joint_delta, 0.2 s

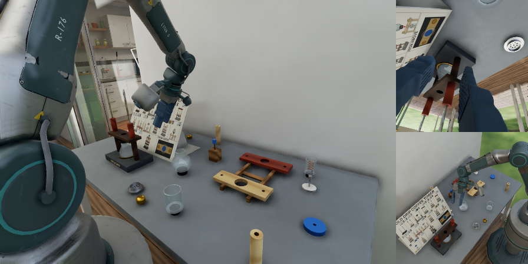R joints -10 25 107 36 55 -113, 517 205 204, -9 47 -88, -98 -18 1, 39. Torso joints 84. Base. Camera -23 -320 423, 79 51 -34, 52 -85 -7

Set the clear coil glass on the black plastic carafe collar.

R548517484448506487500 B500500500
